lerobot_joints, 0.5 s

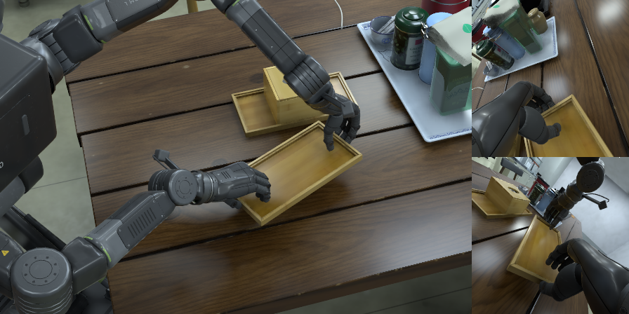R joints 90 3 -94 86 -131 34 -140, 498 231 831, 16 30 -94, 44 83 34, 32, tips 15 22 125, 21 69 125, 4 69 125, -12 70 122, -27 72 109. L joints -49 138 27 77 94 -56 98, 597 459 831, 0 -18 -98, -37 -92 16, 31, tips 15 -24 124, 21 -70 126, 4 -70 126, -13 -70 122, -27 -72 109. Torso joints 189. Camera 1062 -646 2077, -38 57 -73, 86 51 -5
{"right_j1.pos": 90.2, "right_j2.pos": 2.9, "right_j3.pos": -94.2, "right_j4.pos": 85.8, "right_j5.pos": -131.3, "right_j6.pos": 34.4, "right_j7.pos": -139.8, "right_grip.pos": 33, "right_thumb_x.pos": 14.8, "right_thumb_y.pos": 22.5, "right_thumb_z.pos": 124.7, "right_index_x.pos": 21.0, "right_index_y.pos": 69.5, "right_index_z.pos": 125.1, "right_middle_x.pos": 4.0, "right_middle_y.pos": 68.9, "right_middle_z.pos": 125.4, "right_ring_x.pos": -12.4, "right_ring_y.pos": 69.7, "right_ring_z.pos": 121.7, "right_little_x.pos": -27.5, "right_little_y.pos": 72.2, "right_little_z.pos": 109.3, "left_j1.pos": -49.1, "left_j2.pos": 137.6, "left_j3.pos": 26.8, "left_j4.pos": 76.6, "left_j5.pos": 93.9, "left_j6.pos": -56.3, "left_j7.pos": 98.1, "left_grip.pos": 32, "left_thumb_x.pos": 14.9, "left_thumb_y.pos": -24.2, "left_thumb_z.pos": 124.2, "left_index_x.pos": 20.7, "left_index_y.pos": -70.2, "left_index_z.pos": 125.7, "left_middle_x.pos": 4.3, "left_middle_y.pos": -70.4, "left_middle_z.pos": 125.7, "left_ring_x.pos": -12.5, "left_ring_y.pos": -70.0, "left_ring_z.pos": 121.6, "left_little_x.pos": -27.3, "left_little_y.pos": -72.0, "left_little_z.pos": 109.3, "t1.pos": 189.3}

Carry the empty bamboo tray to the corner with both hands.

{"right_j1.pos": 84.0, "right_j2.pos": 19.3, "right_j3.pos": -91.0, "right_j4.pos": 110.5, "right_j5.pos": -146.3, "right_j6.pos": 45.2, "right_j7.pos": -128.1, "right_grip.pos": 17, "right_thumb_x.pos": 18.7, "right_thumb_y.pos": 45.2, "right_thumb_z.pos": 118.5, "right_index_x.pos": 20.9, "right_index_y.pos": 69.4, "right_index_z.pos": 124.9, "right_middle_x.pos": 4.1, "right_middle_y.pos": 68.9, "right_middle_z.pos": 125.4, "right_ring_x.pos": -12.5, "right_ring_y.pos": 69.6, "right_ring_z.pos": 121.8, "right_little_x.pos": -27.4, "right_little_y.pos": 72.3, "right_little_z.pos": 109.3, "left_j1.pos": -48.4, "left_j2.pos": 139.2, "left_j3.pos": 33.6, "left_j4.pos": 94.3, "left_j5.pos": 84.6, "left_j6.pos": -61.6, "left_j7.pos": 114.7, "left_grip.pos": 16, "left_thumb_x.pos": 15.2, "left_thumb_y.pos": -24.7, "left_thumb_z.pos": 124.3, "left_index_x.pos": 20.6, "left_index_y.pos": -61.1, "left_index_z.pos": 122.7, "left_middle_x.pos": 4.4, "left_middle_y.pos": -61.5, "left_middle_z.pos": 122.7, "left_ring_x.pos": -11.8, "left_ring_y.pos": -66.7, "left_ring_z.pos": 120.9, "left_little_x.pos": -27.4, "left_little_y.pos": -72.3, "left_little_z.pos": 109.3, "t1.pos": 190.0}
